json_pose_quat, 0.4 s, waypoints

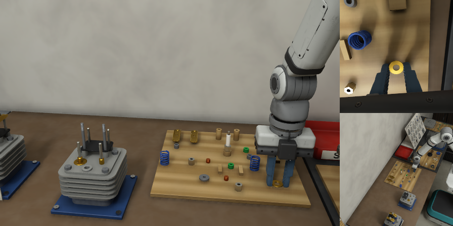R 511 130 21, 0 0 -100, 1 -100 0, 24. Base. Camera -137 285 450, 91 12 -40, 13 -99 0
{"arm": {"position": [0.511, 0.130, 0.021], "rotation": [0.000, -1.000, -0.004, -0.001], "gripper": 0.024}, "base": [0.000, 0.000, 0.000]}

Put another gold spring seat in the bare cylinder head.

{"arm": {"position": [0.510, 0.133, 0.030], "rotation": [0.001, -1.000, -0.003, 0.000], "gripper": 0.014}}
